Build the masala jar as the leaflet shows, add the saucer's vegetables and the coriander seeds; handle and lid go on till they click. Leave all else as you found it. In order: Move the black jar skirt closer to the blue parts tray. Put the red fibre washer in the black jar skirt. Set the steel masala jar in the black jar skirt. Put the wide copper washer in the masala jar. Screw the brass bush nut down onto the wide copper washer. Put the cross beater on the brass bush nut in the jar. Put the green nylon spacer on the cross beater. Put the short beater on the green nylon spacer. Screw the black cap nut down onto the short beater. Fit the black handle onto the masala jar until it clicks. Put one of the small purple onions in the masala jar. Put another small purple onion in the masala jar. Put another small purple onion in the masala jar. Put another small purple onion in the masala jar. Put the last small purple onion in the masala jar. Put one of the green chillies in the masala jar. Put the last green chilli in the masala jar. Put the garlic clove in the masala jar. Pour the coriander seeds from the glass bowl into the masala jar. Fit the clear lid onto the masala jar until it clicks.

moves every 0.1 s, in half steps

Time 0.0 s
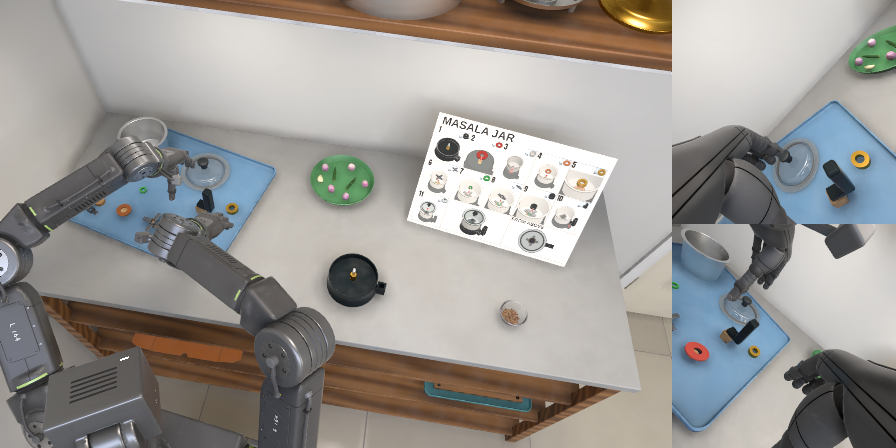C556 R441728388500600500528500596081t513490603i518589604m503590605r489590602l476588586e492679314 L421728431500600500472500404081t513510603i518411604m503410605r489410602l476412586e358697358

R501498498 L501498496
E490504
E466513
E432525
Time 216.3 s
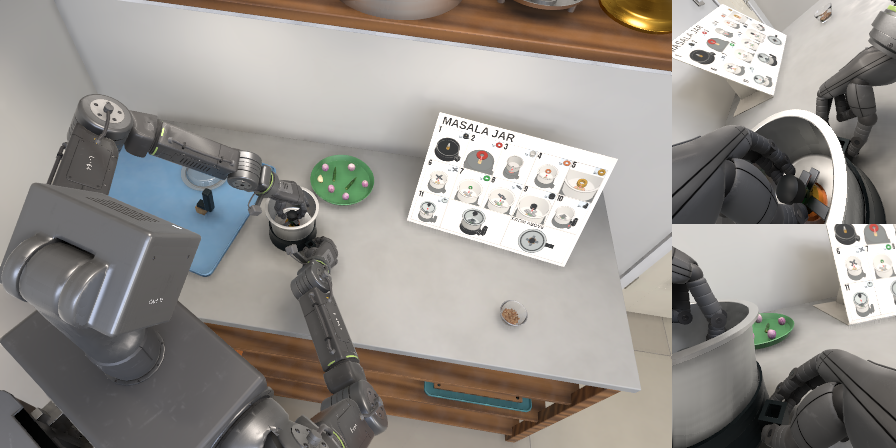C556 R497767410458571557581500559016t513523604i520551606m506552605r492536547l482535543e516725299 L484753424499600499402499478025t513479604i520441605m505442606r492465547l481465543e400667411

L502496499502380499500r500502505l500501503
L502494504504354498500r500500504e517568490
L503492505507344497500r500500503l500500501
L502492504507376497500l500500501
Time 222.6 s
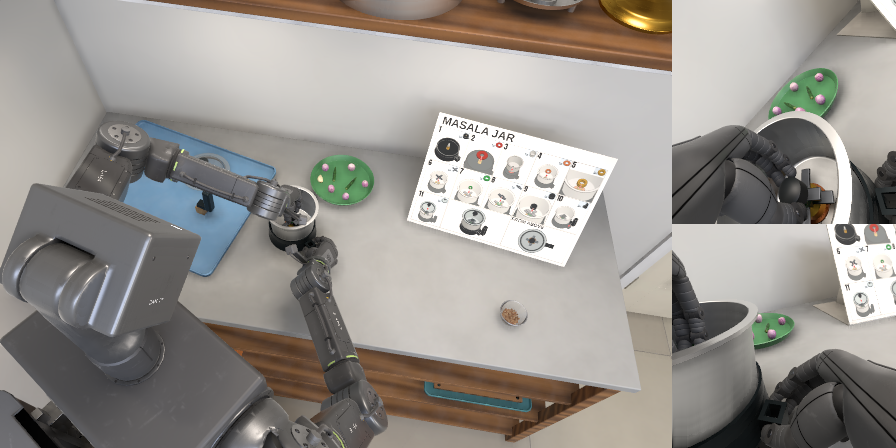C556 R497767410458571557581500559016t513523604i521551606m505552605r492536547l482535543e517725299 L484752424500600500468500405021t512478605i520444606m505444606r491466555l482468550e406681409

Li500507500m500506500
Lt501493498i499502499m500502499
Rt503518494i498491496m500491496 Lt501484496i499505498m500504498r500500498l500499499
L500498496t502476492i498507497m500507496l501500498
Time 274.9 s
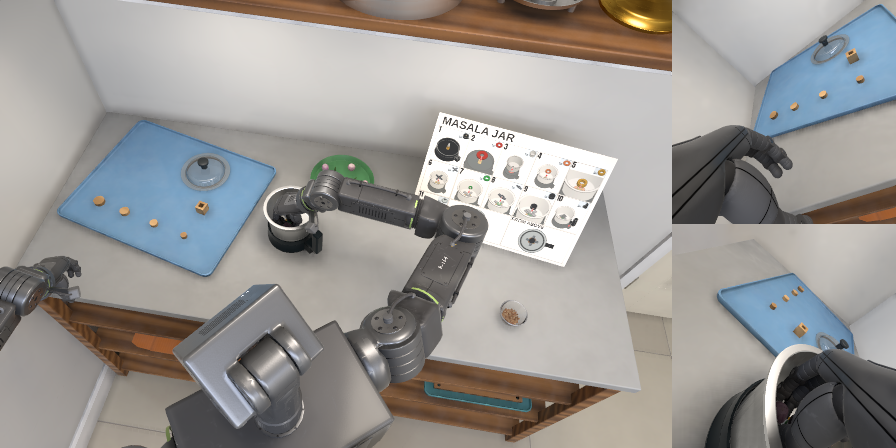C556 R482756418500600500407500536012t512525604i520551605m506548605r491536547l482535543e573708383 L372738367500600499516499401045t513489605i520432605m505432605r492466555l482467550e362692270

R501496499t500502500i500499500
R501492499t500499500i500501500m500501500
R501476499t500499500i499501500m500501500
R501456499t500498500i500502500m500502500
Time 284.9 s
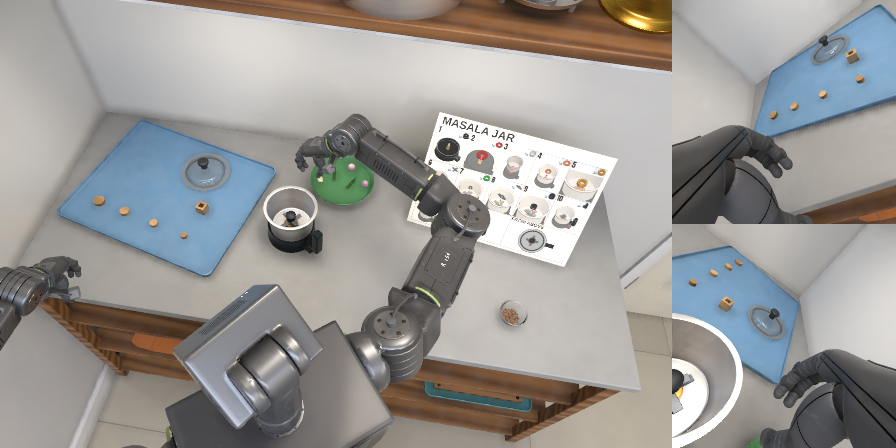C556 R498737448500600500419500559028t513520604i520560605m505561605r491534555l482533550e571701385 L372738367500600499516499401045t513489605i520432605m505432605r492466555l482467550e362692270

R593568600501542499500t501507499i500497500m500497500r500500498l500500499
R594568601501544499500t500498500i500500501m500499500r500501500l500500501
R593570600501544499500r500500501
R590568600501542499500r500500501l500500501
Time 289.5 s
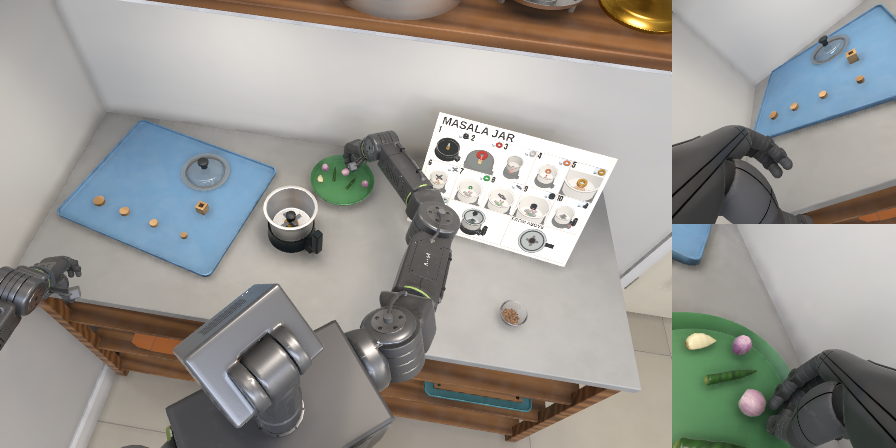C556 R525769478500600500452500588000t513531604i520548605m505541605r492534556l482533550e560713388 L372738367500600499516499401045t513489605i520432605m505432605r492466555l482467550e362692270

Rt500503501i500496501
Rt500504500i500495500
Ri499497500m500499500
Rt500506498i499496498m500497498r500500499l500500499
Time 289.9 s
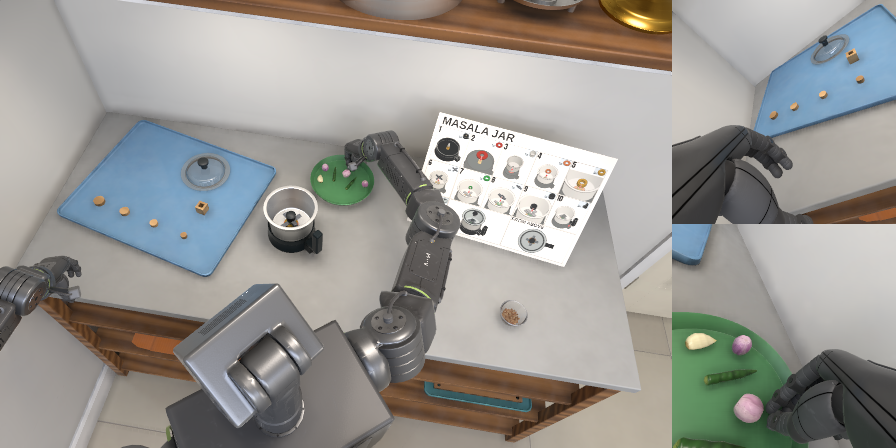C556 R525769478500600500452500588000t513534605i520544606m505542606r492534556l482533550e560713388 L372738367500600499516499401045t513489605i520432605m505432605r492466555l482467550e362692270

Rt501510496i498495498m500495497r500500497l500500498
R500490497r500500498
R498472496t500501499i500503500m500503500
R493452487500506500500t500489500i502512500m501513500r500500501l500500501e521474495
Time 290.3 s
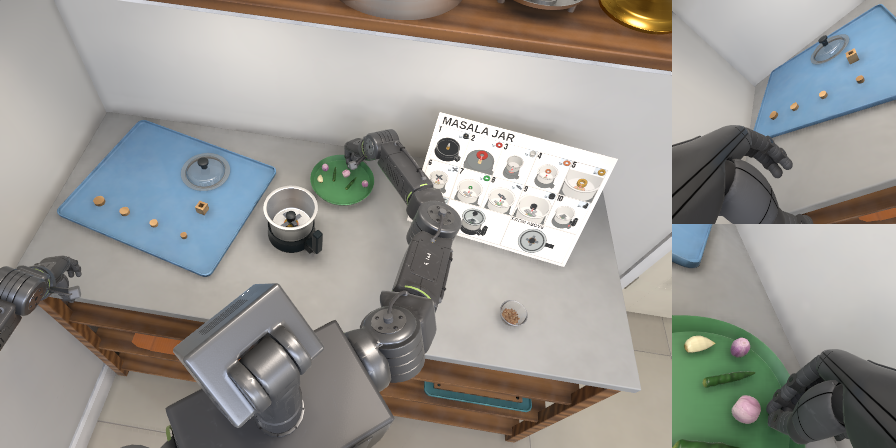C556 R525767478500600500452500588000t513536604i519544605m506543605r492534554l482533548e560712388 L372738368500600499516499401045t513489605i520432605m505432605r492466555l482467550e362692270

R481440468500516500500t499482500i502518500m500517500r500500502
R474444455500524500500t499483501i500515500m499516500
R478460462i499509500
hold
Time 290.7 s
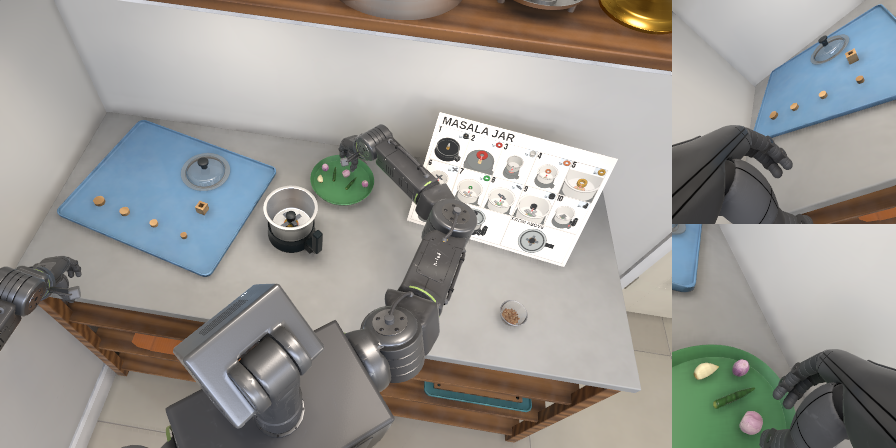C556 R522759473500600500460500592028t512519604i520560605m505559605r492534555l482533549e567707386 L372738367500600499516499401045t513489605i520432605m505432605r492466555l482467550e362692270

hold
hold
R500498497
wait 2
R500498497
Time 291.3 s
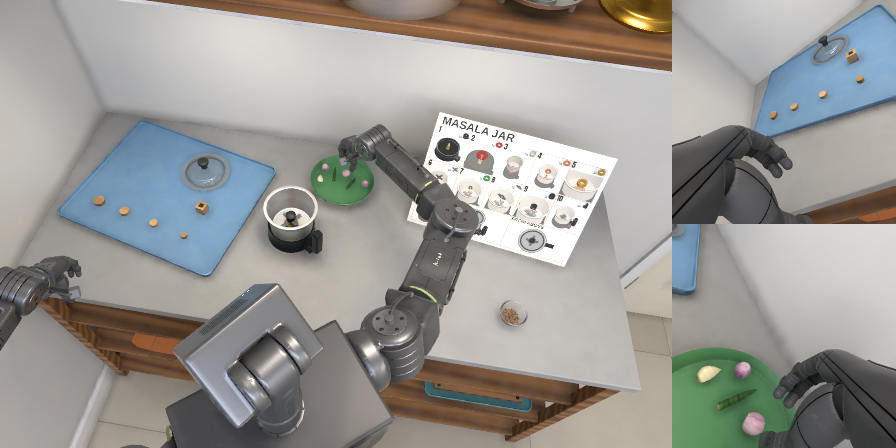C556 R521758472500600500462500592031t512517605i520561605m505561605r492534555l482533549e568707386 L372738368500600499516499401045t513489605i520432605m505432605r492466555l482467550e362692270

hold
hold
R498498496
hold
R500498497
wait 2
R499524499t500501500
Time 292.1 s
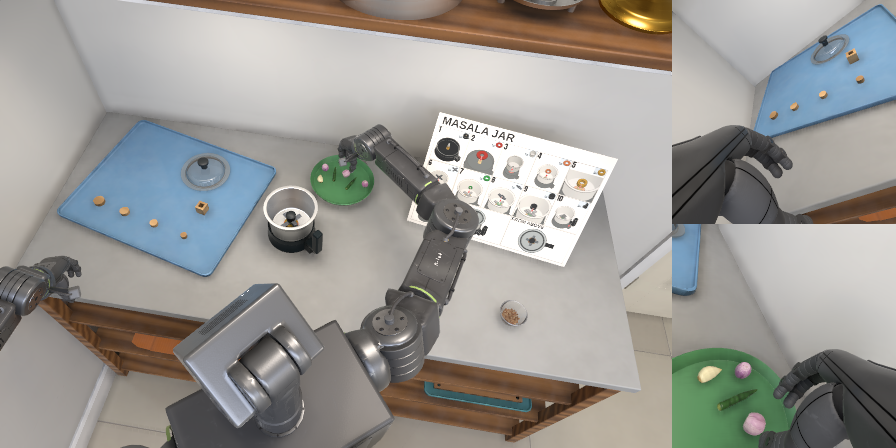C556 R521758472500600500462500592031t512517605i520561605m505561605r492534555l482533549e568707386 L372738367500600499516499401045t513489605i520432605m505432605r492466555l482467550e362692270

R499548499
R499558499
R500552497
R501532499
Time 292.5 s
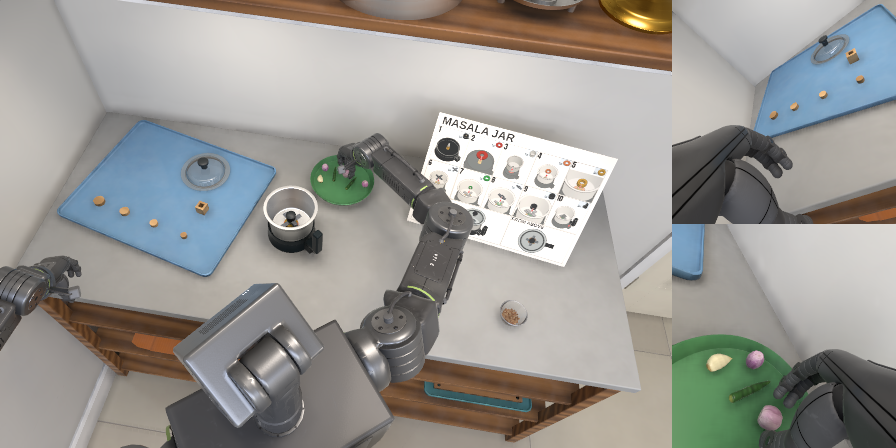C556 R521767472500600500462500592030t512518605i520561605m505561605r492534555l482533549e566710386 L372738368500600499516499401045t513489605i520432605m505432605r492466555l482467550e362692270

hold
hold
R500500497
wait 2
Rt500506500i500495500m500496500
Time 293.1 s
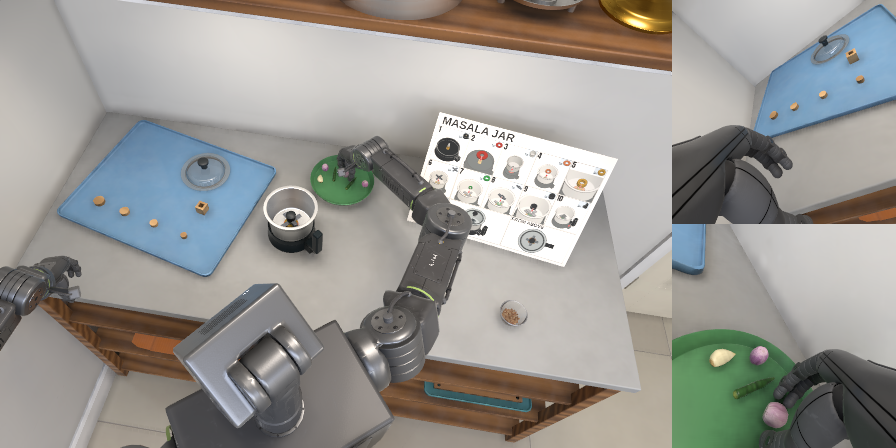C556 R521768472500600500462500592030t512518605i520561605m505561605r492534555l482533549e566711386 L372738367500600499516499401045t513489605i520432605m505432605r492466555l482467550e362692270

R500500497
Ri500495500m500496500
Rt500505500i500495500m500496500
Rt500505500i500495500m500496500
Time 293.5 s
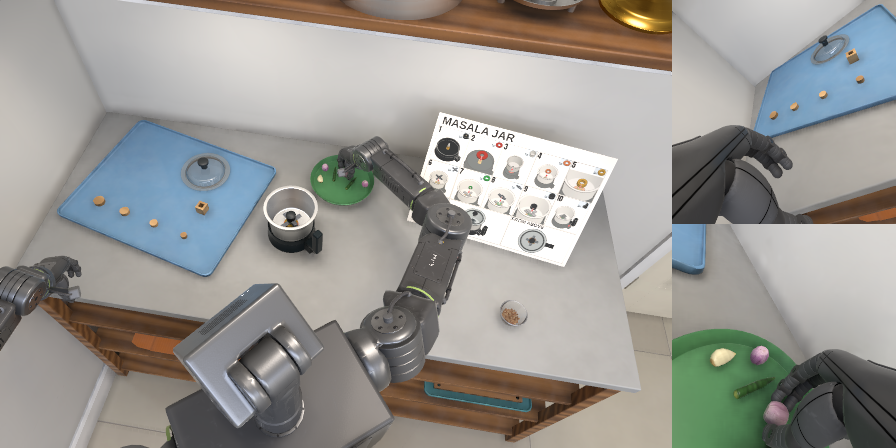C556 R521768472500600500462500592018t512525605i520555606m505555605r492534555l482533549e566711386 L372738367500600499516499401045t513489605i520432605m505432605r492466555l482467550e362692270

Rt500503500i500497500m500496500
Rt500500499i500500499m500496500
Rt501506498i500497499m500499499
Rt501511497i499495499m500498499r500500498l501500499
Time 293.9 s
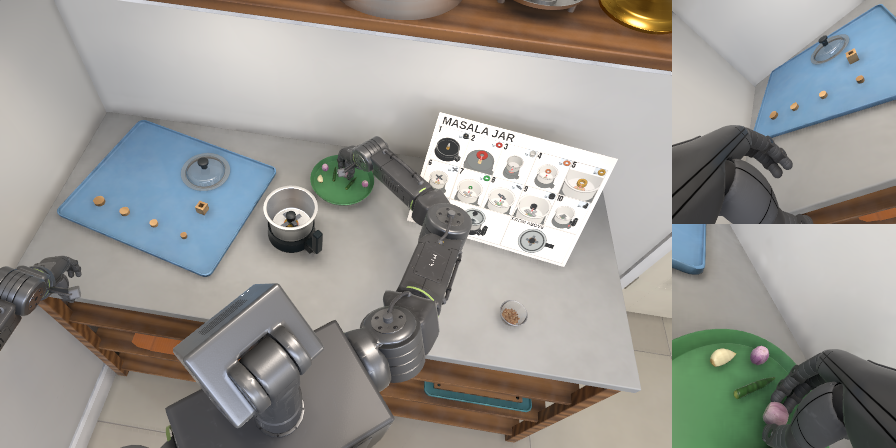C556 R521769472500600500462500592017t512525605i520554605m505554605r492534555l482533549e566711386 L372738367500600499516499401045t513489605i520432605m505432605r492466555l482467550e362692270

Rt501514497i499494499m500498499l501500498
Rt501512497i499493498m500496498r500500497
Rl501500498
R500494497m500495498r500500498l500500498
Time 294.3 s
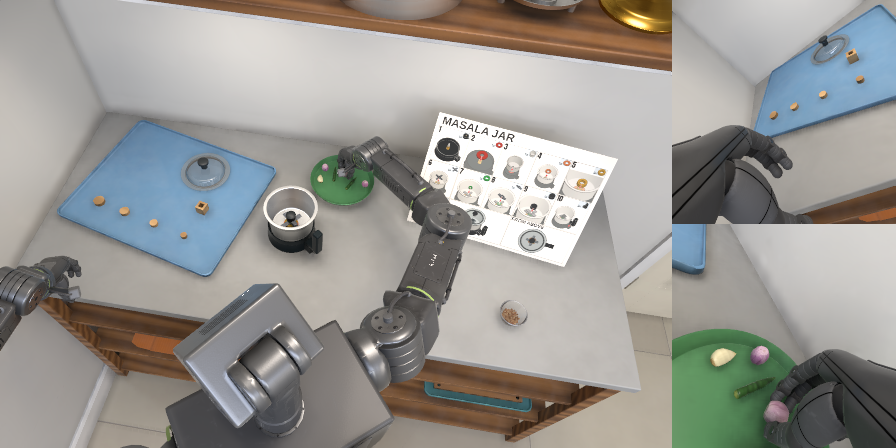C556 R521769472500600500462500592015t512527605i520554606m505554605r492534553l483533547e566711386 L372738367500600499516499401045t513489605i520432605m505432605r492466555l482467550e362692270

R496476490500498500500r500500498
R484452479500494500500
R461430454500484500500r500500498l500500498
R439414428500474500500t502512496i498492498r500500498
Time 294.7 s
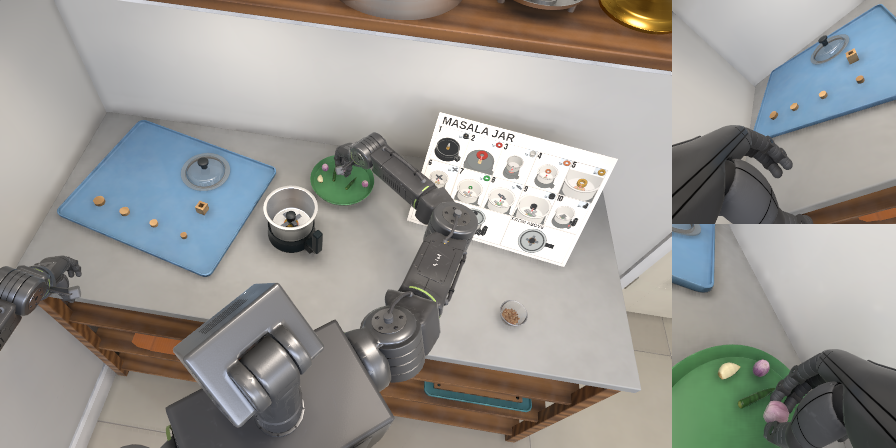C556 R517761468500600500457500590015t512526605i520554605m505554605r492533550l482533545e568709385 L372738368500600499516499401045t513489605i520432605m505432605r492466555l482467550e362692270

R420406407500468500500r500500498e532462489
R411400396500464500500r500501498l500501498
R409400390499462501500
R407400389499460501500
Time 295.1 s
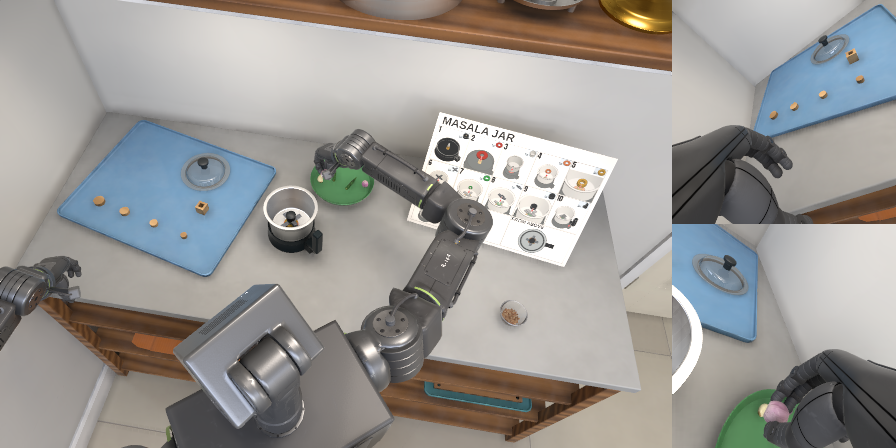C556 R503746452500600501441499581015t512526604i520554606m505554605r492534548l482534543e573703383 L372738367500600499516499401045t513489605i520432605m505432605r492466555l482467550e362692270

R407400389497460500500
R406400390497460500500r500501499l500501500
R407408389497460500500
R409424393499460501500
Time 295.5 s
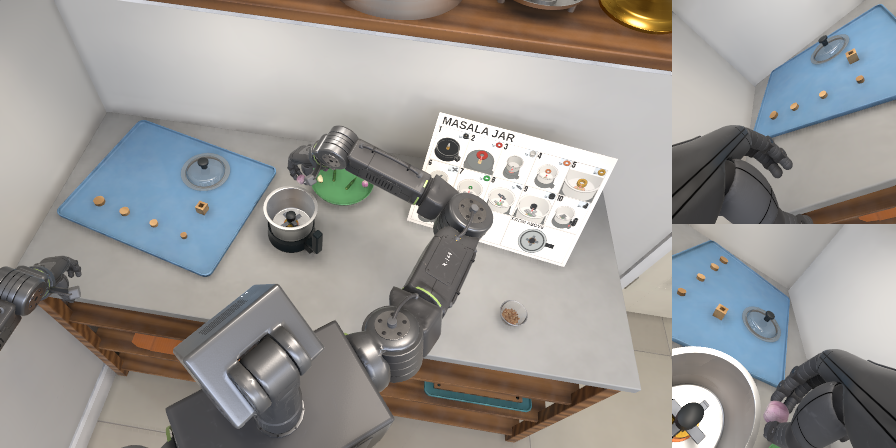C556 R489731435500600501425500566015t512526604i520554606m505554605r492535547l482535543e572700384 L372738367500600499516499401045t513489605i520432605m505432605r492466555l482467550e362692270

R433480419499470501500
R459532450
R484550476
R496536490
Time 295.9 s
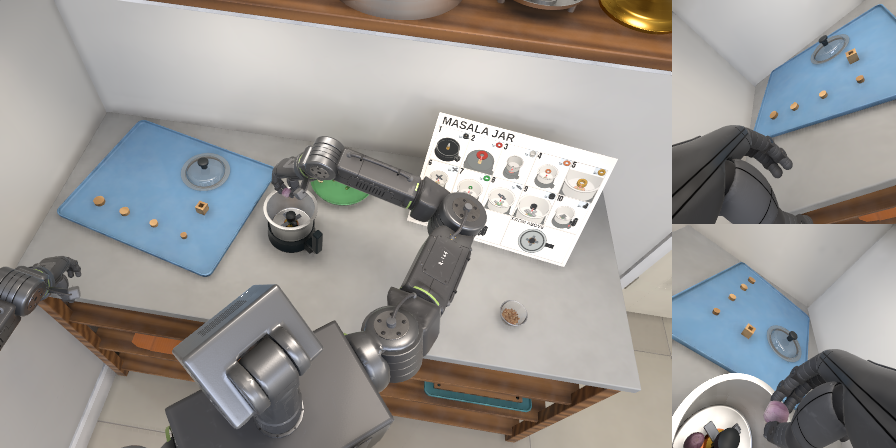C556 R482733428500600500419500559015t512526604i520554606m505554605r492535547l482535543e570701386 L372738367500600499516499401045t513489605i520432605m505432605r492466555l482467550e362692270

hold
hold
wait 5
R503498500
hold
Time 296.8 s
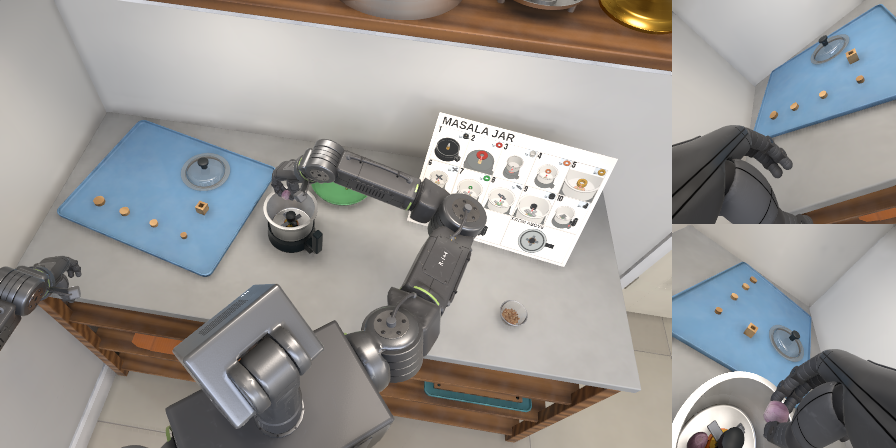C556 R482735427500600500419500558015t512526604i520554606m505554605r492535547l482535543e570702386 L372738367500600499516499401045t513489605i520432605m505432605r492466555l482467550e362692270

hold
hold
hold
R498510487500510500500
R495522479500522500500
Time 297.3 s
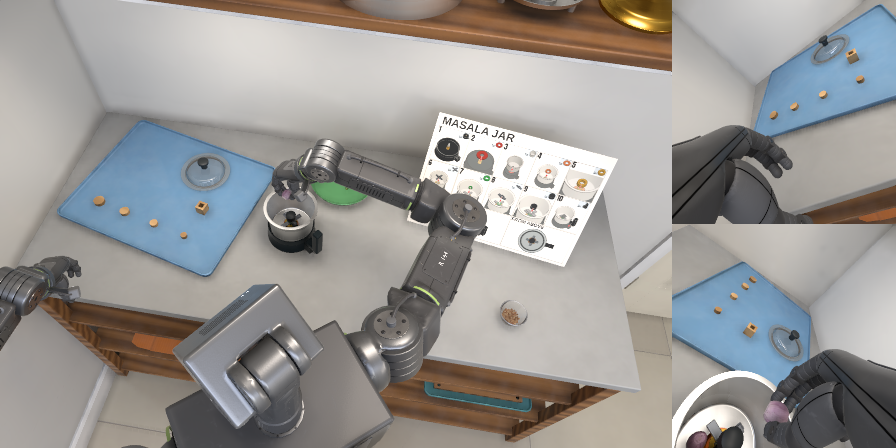C556 R482735427500600500419500558015t512526604i520554606m505554605r492535547l482535543e570702385 L372738367500600499516499401045t513489605i520432605m505432605r492466555l482467550e362692270

R494534469501532499500e497508500
R492542468500536500500e497512500
R494550472500530500500e493514502
R494558478500522500500
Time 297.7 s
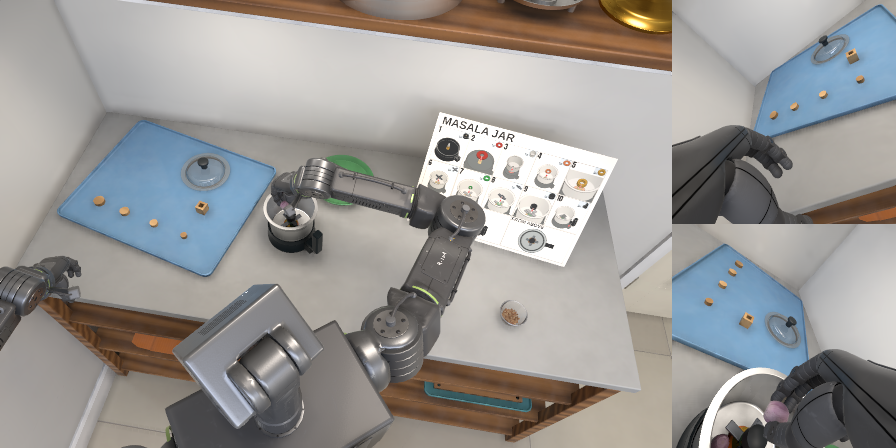C556 R481742423500600500431500572015t512526604i520554606m505554605r492535547l482535543e570704385 L372738367500600499516499401045t513489605i520432605m505432605r492466555l482467550e362692270

R497564486
R500564492500506500500
R501546496
hold
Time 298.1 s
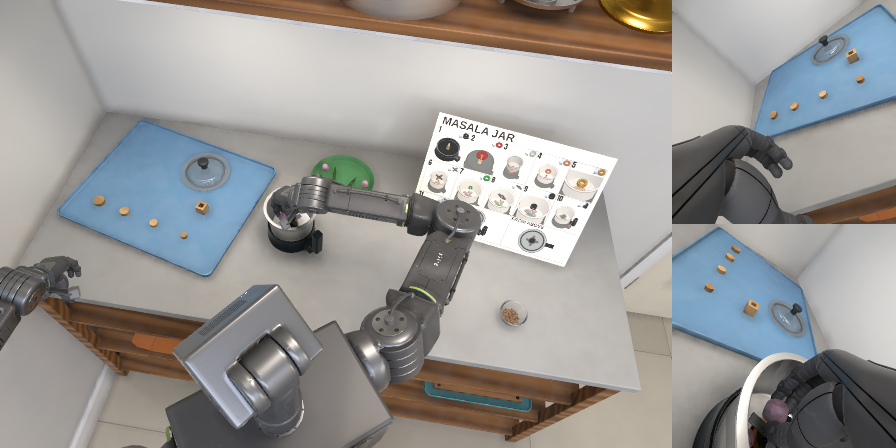C556 R480750421500600500435500576014t512527604i520554606m505553604r492535547l482535543e569707385 L372738367500600499516499401045t513489605i520432605m505432605r492466555l482467550e362692270

Rt501510497i499490497m500498500r499501499
hold
R504502498
hold
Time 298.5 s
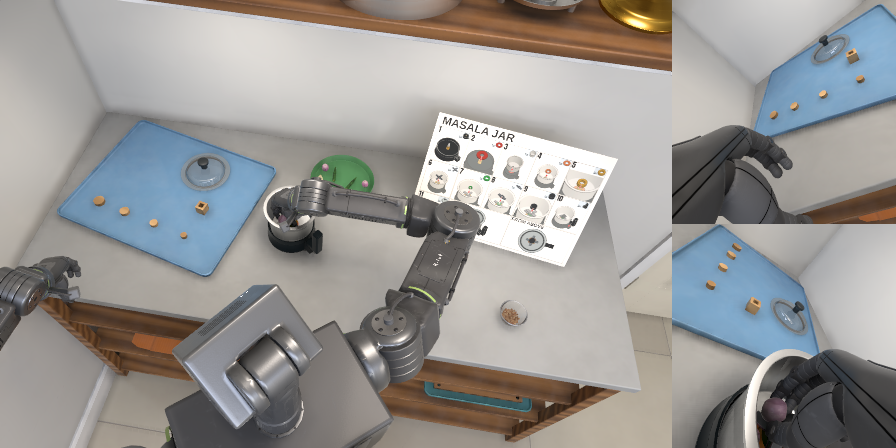C556 R480753421500600500435500576013t511528604i520555606m505552604r491536547l482535543e569708385 L372738367500600499516499401045t513489605i520432605m505432605r492466555l482467550e362692270

Rt502507498i499493498m500499499
R503498500t501502500i500498500m500499500
R503492500t500499500i500501500m500501500
R503474500t500498500i500501500m500501500
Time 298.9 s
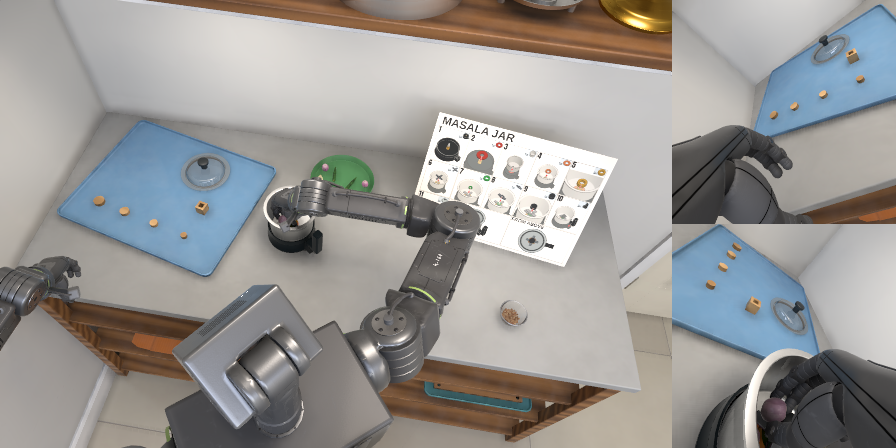C556 R480753421500600500435500576014t511527604i521556606m505552604r491536547l482535543e569708385 L372738367500600499516499401045t513489605i520432605m505432605r492466555l482467550e362692270

R503450497t500498500i499502500m500502500
R501412499t500498500i499502500m500502500
R507386501500502500500t500495500i500505499m500505500r500499501l500500501
R532394522500512500500t501494500i500503499l500500502
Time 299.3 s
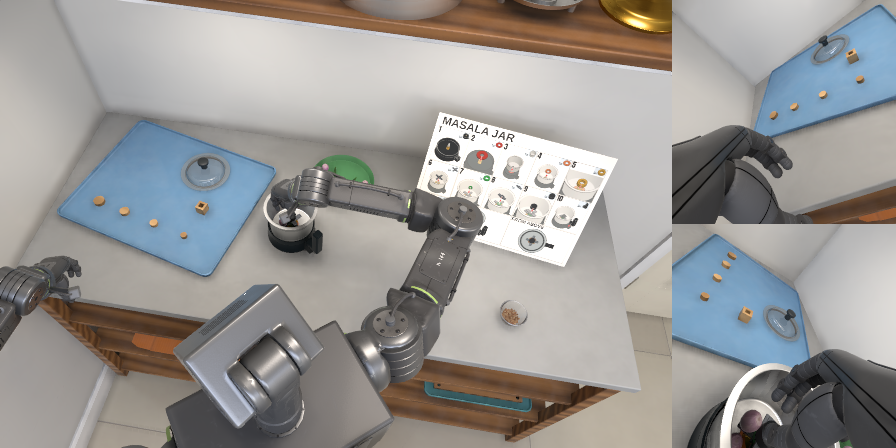C556 R480742421500600500435500576020t511525604i520558606m505555604r491536547l481535543e569704385 L372738367500600499516499401045t513489605i520432605m505432605r492466555l482467550e362692270

R563424547500524500500m500504500r500500504l501498504
R593476570500536500500m500502501r500499503l501497504e542478476
R612520585500544500500r500499506l501498504e543488472
R622550592500548500500l500499503e543496469
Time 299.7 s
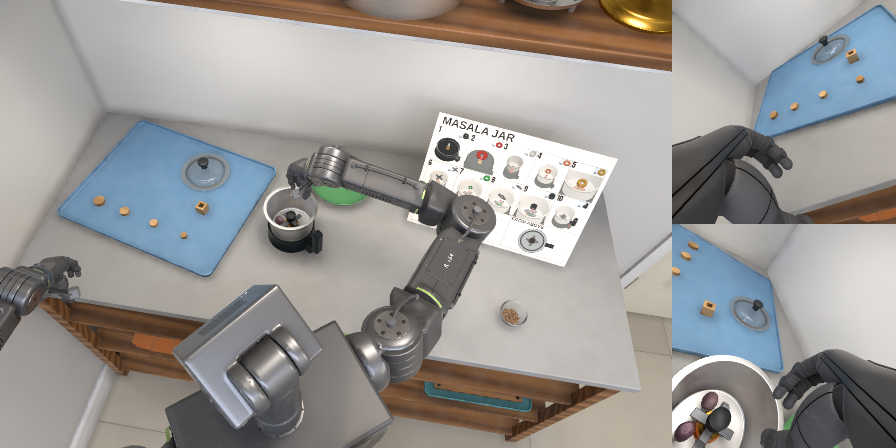C556 R492734431500600500448500586027t512520604i520560605m505559605r491534551l482533547e574700383 L372738367500600499516499401045t513489605i520432605m505432605r492466555l482467550e362692270

R625564595501548499500i500499500r500500504l500500502
R627570596501548499500
R628572595501548499500
R628572595501548499500l501500501
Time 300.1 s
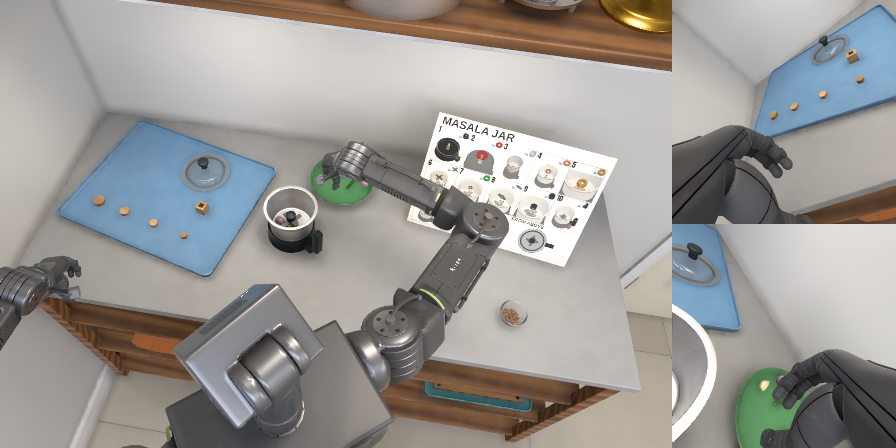C556 R511745446500600499472501596027t512520604i520559605m505559605r491534555l482533549e580701379 L372738367500600499516499401045t513489605i520432605m505432605r492466555l482467550e362692270

R625570592501548499500
R612562582501544499500
R591552567501536499500
R560534544501524499500
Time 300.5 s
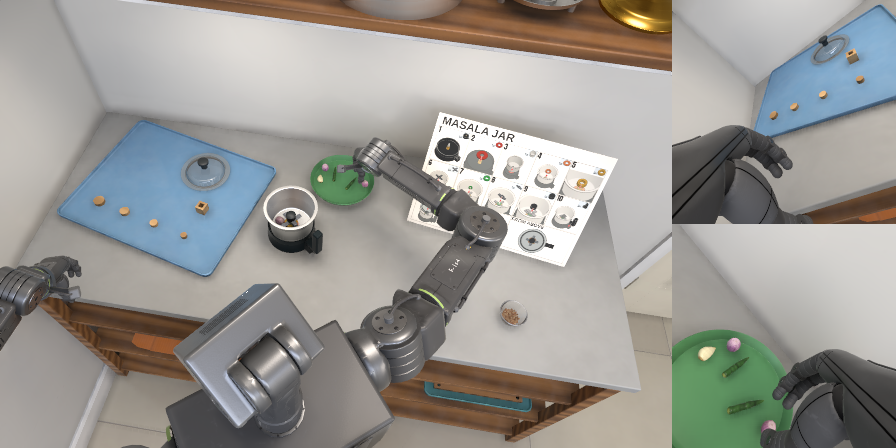C556 R530755460499600499496501600027t512520604i520559605m505559605r491534555l482532550e579703379 L372738368500600499516499401045t513489605i520432605m505432605r492466555l482467550e362692270

hold
hold
hold
hold
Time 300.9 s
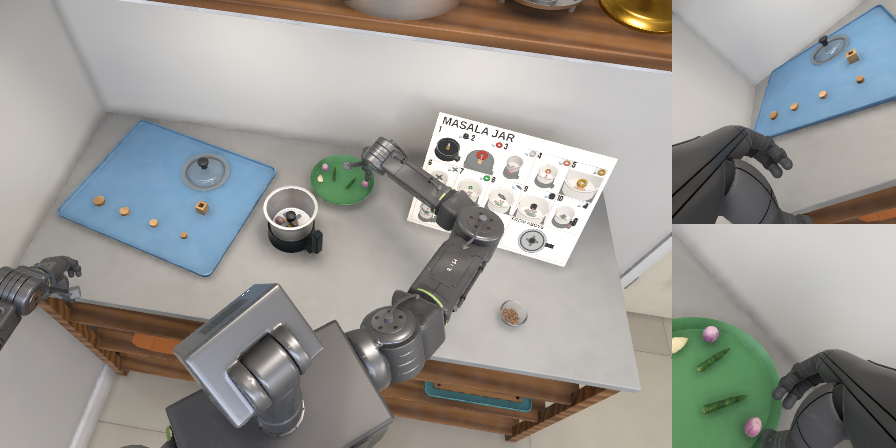C556 R534757463500600499501501600027t512520604i520559605m505559605r491534555l482532550e578704379 L372738367500600499516499401045t513489605i520432605m505432605r492466555l482467550e362692270

R501528499
R501554496t501504500i499498500m500497500l500500499
R501566496t501500500i500499500m500499500l500501500
R501558496t501503500i500498500m500498500e490514504
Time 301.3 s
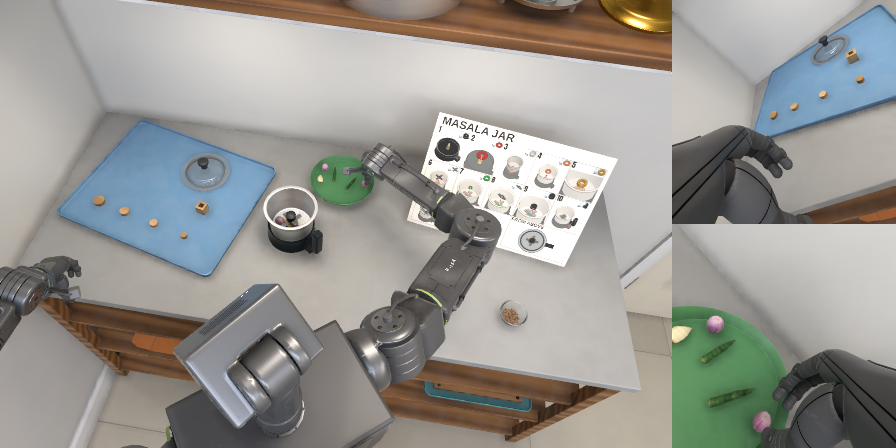C556 R534764463500600499502501600024t513522604i520558605m505558605r491534555l482533550e578706379 L372738367500600499516499401045t513489605i520432605m505432605r492466555l482467550e362692270

R500536497t500498500i500501500m500501500
hold
Ri500501500
Rl500499500
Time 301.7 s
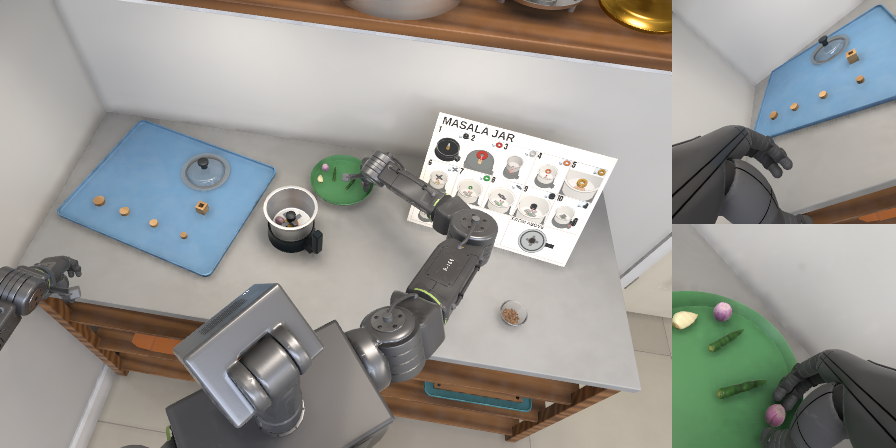C556 R534768463500600499502501600026t513520604i520559605m505558605r491534555l482533550e577707380 L372738367500600499516499401045t513489605i520432605m505432605r492466555l482467550e362692270

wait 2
R500500497t500504500i500495500m500495500
hold
Ri500495500m500495500
R501500499t500503501i500495500m500495500
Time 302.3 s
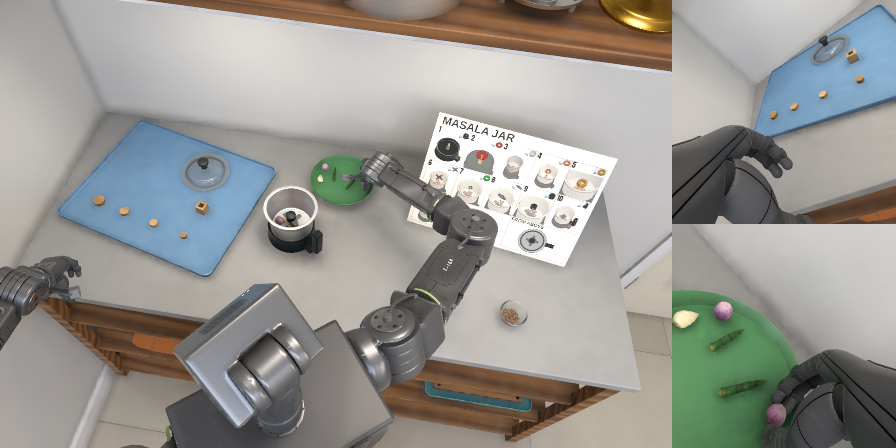C556 R534769463500600499502501600018t513523604i520554605m505554605r491534555l482532550e577707380 L372738367500600499516499401045t513489605i520432605m505432605r492466555l482467550e362692270

Rt500503501i500495500m500495500
Rt500503500i500495500m500495500
Rt500501500i500499500m500494500
Rt500504499i499498499m500499499
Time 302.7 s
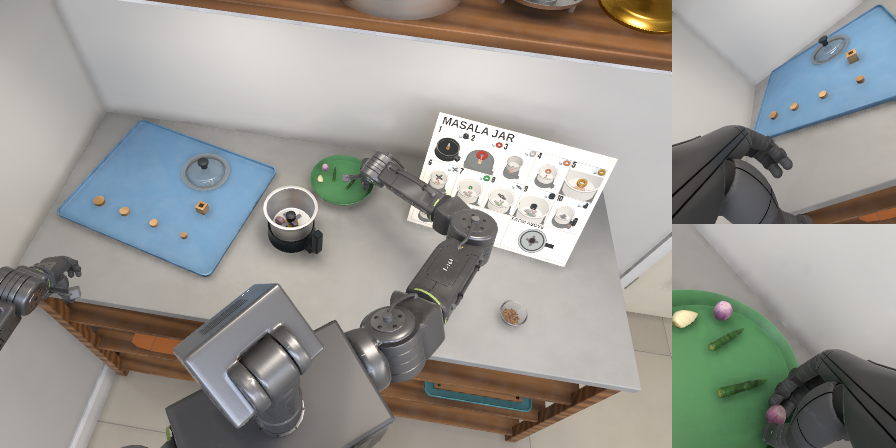C556 R534769463500600499502501600013t513524605i520551606m505549606r491534555l482532550e577707380 L372738367500600499516499401045t513489605i520432605m505432605r492466555l482467550e362692270

Rt500509498i499497499m500498498r500500499l500501499
Rt501514496i499494498m500497497r500500498l501500498
Rt501511497i499495499
Rr500500498l501500498
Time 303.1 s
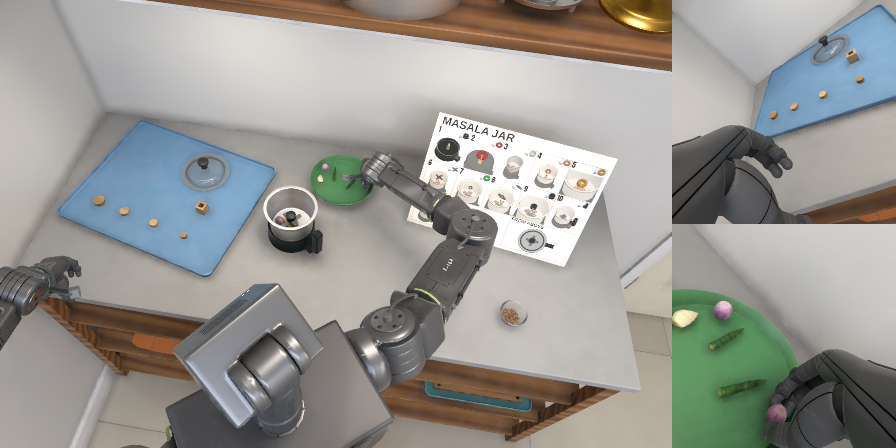C556 R534769463500600499502501600011t512526604i520551606m506550605r491534554l482533549e577707380 L372738368500600499516499401045t513489605i520432605m505432605r492466555l482467550e362692270

Ri499494498m499495498r500500498l501500498
Rr500500498
R498494496r500500498l500500498
R494478492503498500500t501510497r500500498l500500498
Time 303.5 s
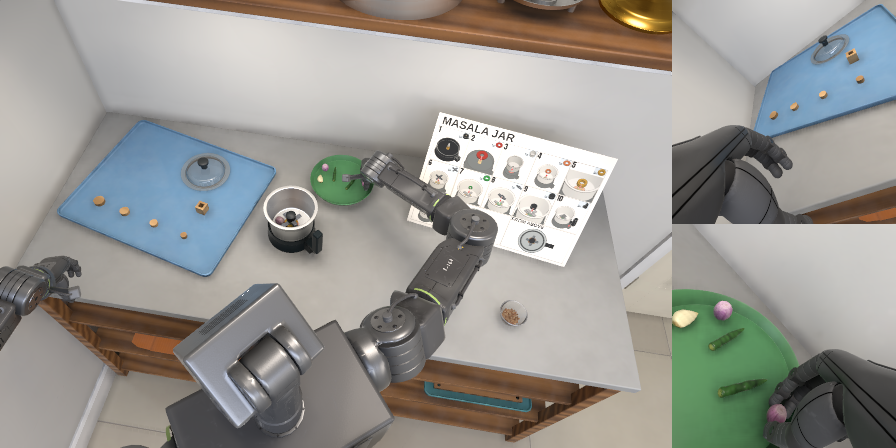C556 R534769463500600499502501600011t512526605i520550605m505549605r492534552l483533547e577707379 L372738368500600499516499401045t513489605i520432605m505432605r492466555l482467550e362692270

R483456483503494500500r500500498
R457436464500484500500t502511497r500500498l500501498
R429424444500472500500i498494498r500501498
R408418428500464500500t502512497i498493498r500501498
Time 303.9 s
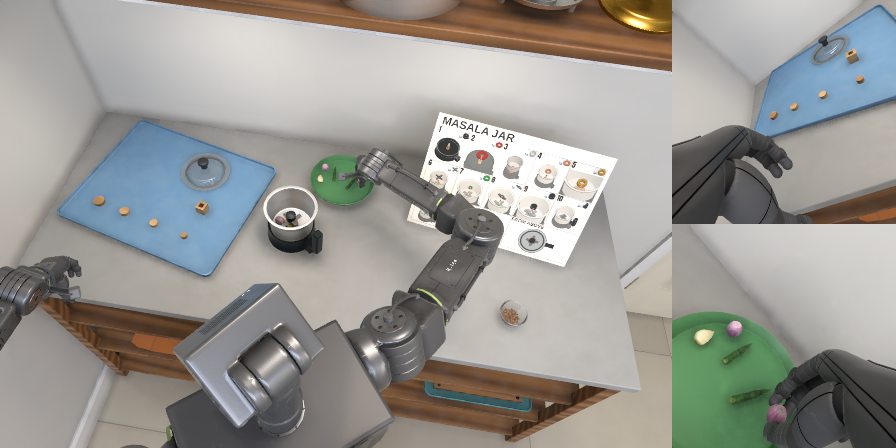C556 R528761458500600500495500600011t513526604i520550605m505549605r492534549l482534544e579704378 L373738368500600499516499401045t513489605i520432605m505432605r492466555l482467550e362692270

R398414419500458500500t502513496m500495498l500501499
R392414413499456501500r500501499
R391412412499456501500t501512496i499492497r500501499l500501499
R392412410497456500500
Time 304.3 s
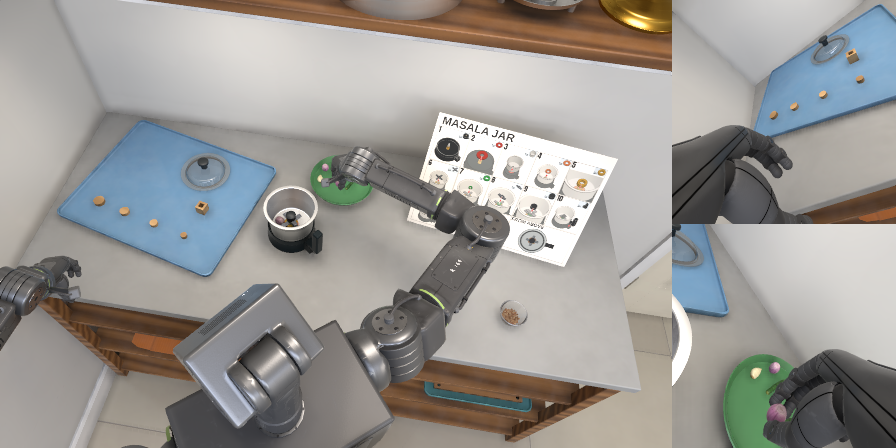C556 R512748446500600501472499596011t513527604i520551606m505549605r492535548l482535543e580702378 L372738367500600499516499401045t513489605i520432605m505432605r492466555l482467550e362692270

R391410412497456500500e475482523
R391412412497454500500
R391414412499454501500
R392430410500452500500
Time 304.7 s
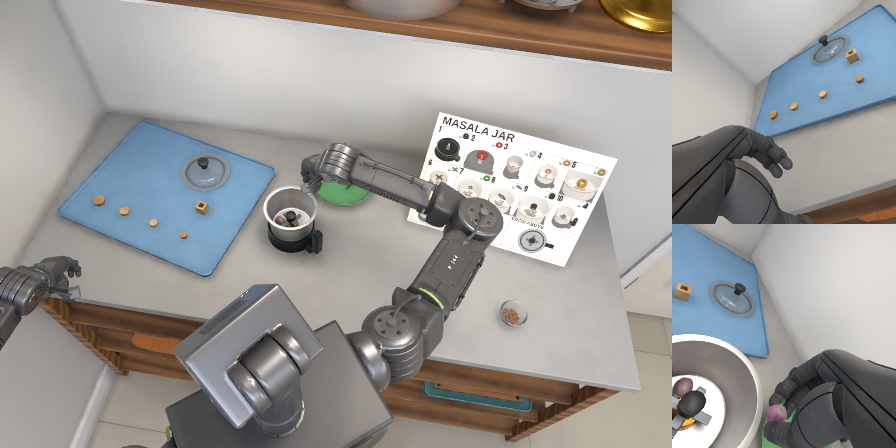C556 R497736434500600500453500588011t512526604i520550605m505549605r492536547l482535543e576699382 L372738367500600499516499401045t513489605i520432605m505432605r492466555l482467550e362692270

R396454415500454500500
R418504432500464500500
R447552454
R473590477
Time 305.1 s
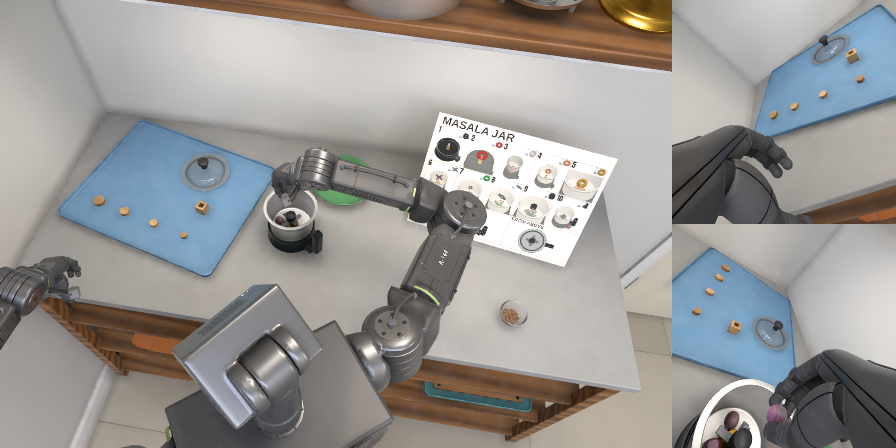C556 R481731421501600501434500575011t512526604i520550605m505549605r492536547l482535543e569701386 L372738367500600499516499401045t513489605i520432605m505432605r492466555l482467550e362692270

R490606487
R497606494
R501596496
R501568496e501518496
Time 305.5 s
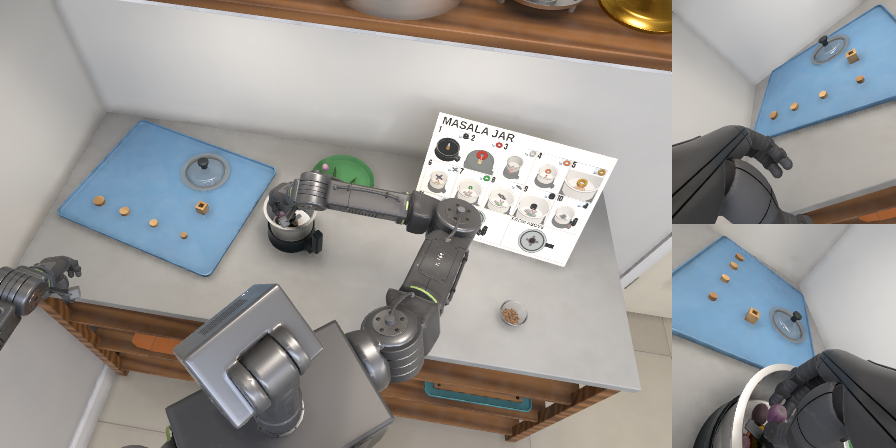C556 R479748420500600500433500574011t512526604i520550605m505549605r492536547l482535543e569707385 L372738367500600499516499401045t513489605i520432605m505432605r492466555l482467550e362692270

hold
R501514499
hold
hold
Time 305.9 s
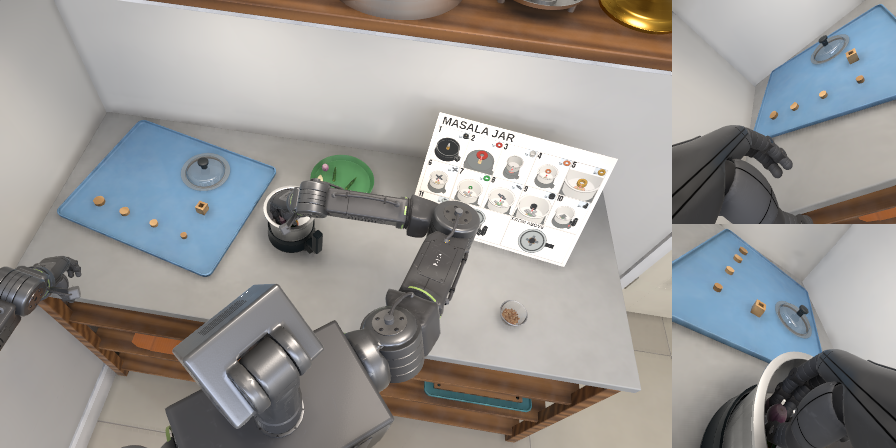C556 R479753420500600500433500574011t512526604i520550605m505549605r492536547l482535543e569708385 L372738367500600499516499401045t513489605i520432605m505432605r492466555l482467550e362692270

hold
R501496499t502509497i499494498m500496498
R501492499t501503499i500498499m500499499
R501474499t500499500i500501500m500501500
R501448499t500499500i500502500m500502500
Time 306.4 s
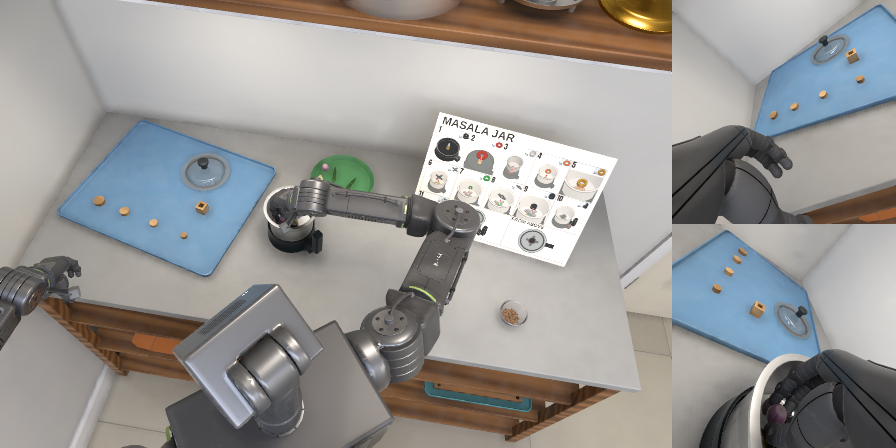C556 R479751420500600500433500574013t512525604i521551605m505550605r492536547l482535543e569707385 L372738367500600499516499401045t513489605i520432605m505432605r492466555l482467550e362692270

R501410499t500498500i500502500m500502500
R503380500499502501500t500498500i500502500m500503500
R507368513499508501500t500495500i500506500m500507500r500500501l500500501
R518378531500518503500t500495500i499507500m500508500r500499504l501498502e493448510
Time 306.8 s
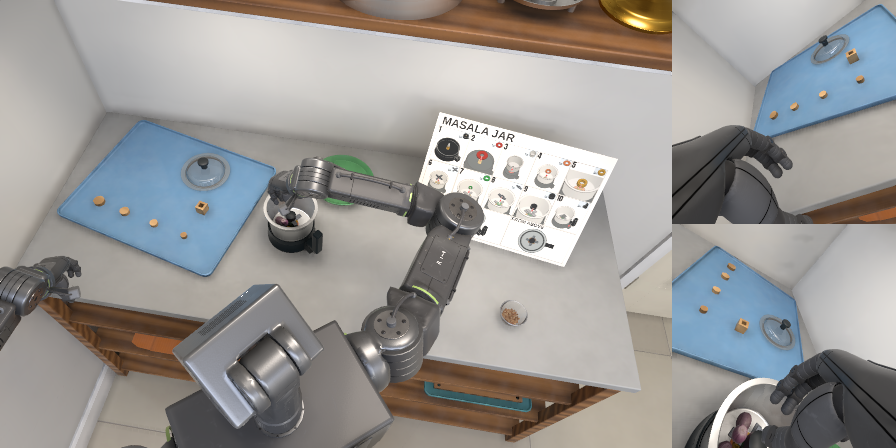C556 R480733421500600500434500575021t512522604i521555605m505555605r492536548l482535543e569702386 L372738367500600499516499401045t513489605i520432605m505432605r492466555l482467550e362692270

R530428559500540506500r500499503l500498505e496456507
R543482583499562510500r500499506l500499503
R552530602499580513500l500500502
R558558613500586514500r500499504l500500501
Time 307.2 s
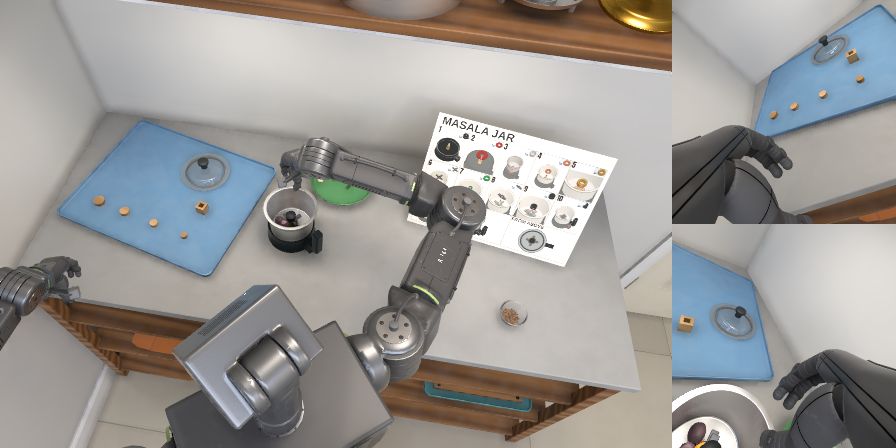C556 R486730434495600500462498593028t512519604i520560605m505559605r492534554l482533547e568698387 L372738367500600499516499401045t513489605i520432605m505432605r492466555l482467550e362692270

R559572618502590513500r500500502l500500501
R561578619503590514500l500500501
R561578619503590514500l500500501
R561580619502590513500l501500502
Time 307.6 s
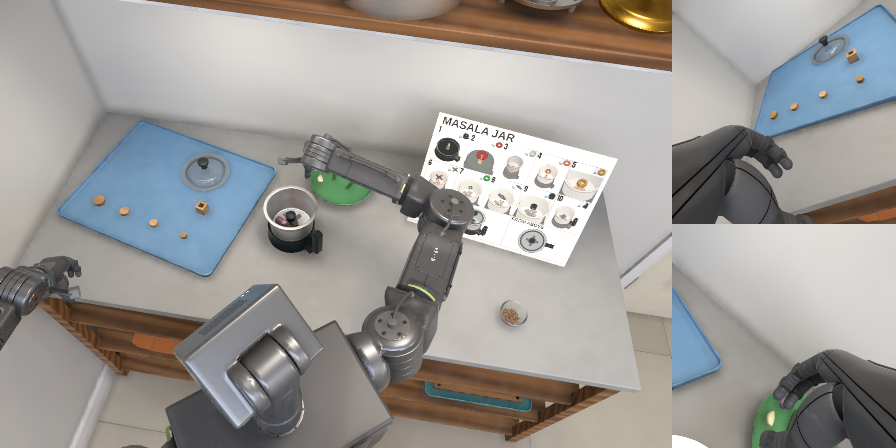C556 R493740451488599503504497600028t512519604i520560605m505559605r492534555l482533548e564702388 L372738367500600499516499401045t513489605i520432605m505432605r492466555l482467550e362692270

R562580620502592513500
R561580616503590511500
R555572602504580510500e411528523
R544558584503566508500e414516520
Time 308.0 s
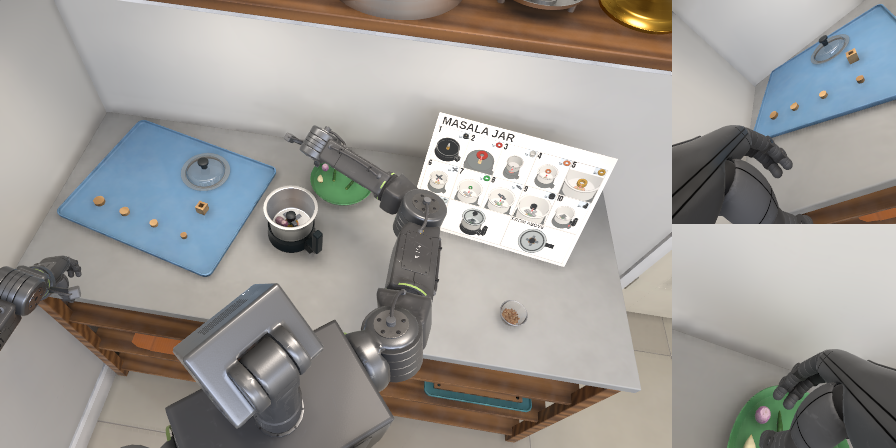C556 R503754472484598510554500584028t512519604i520560605m505559605r492534555l482533550e553708392 L372738368500600499516499401045t513489605i520432605m505432605r492466555l482467550e362692270

R529538553503544506500e437508514
Re462504508
hold
hold
